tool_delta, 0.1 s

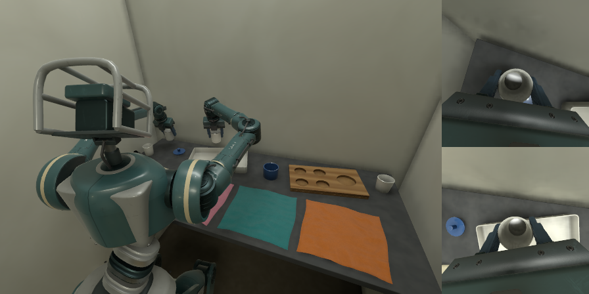R -59 513 1054, 2 94 34, 100 -1 -4, 57. L -348 543 1175, 12 91 39, 95 0 -30, 57. Base. Camera 635, -3 49 87, 100 6 0

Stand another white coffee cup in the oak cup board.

R500500499500500500497 L489523477498500504497 B500500500
